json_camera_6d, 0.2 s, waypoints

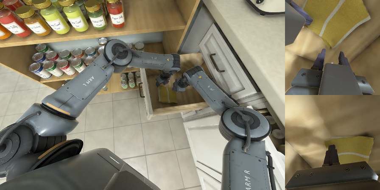R 257 -49 769, -11 23 97, -6 97 -24, 0. L 143 -91 765, -4 30 95, -89 43 -17, 45. Base. Head 31 69. Camera 1183, 0 -36 -93
{"right": {"position": [0.257, -0.049, 0.769], "rotation": [0.992, 0.081, 0.094, -0.056, 0.970, -0.238], "gripper": 0.000}, "left": {"position": [0.143, -0.091, 0.765], "rotation": [0.463, 0.852, -0.244, -0.885, 0.431, -0.174], "gripper": 0.045}, "base": [0.000, 0.000, 0.000], "head": [0.548, 1.201]}

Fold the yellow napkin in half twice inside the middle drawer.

{"right": {"position": [0.257, -0.047, 0.756], "rotation": [0.994, -0.004, 0.113, 0.031, 0.969, -0.246], "gripper": 0.040}, "left": {"position": [0.141, -0.096, 0.764], "rotation": [0.547, 0.801, -0.245, -0.836, 0.508, -0.206], "gripper": 0.045}, "base": [0.000, 0.001, 0.000], "head": [0.547, 1.201]}
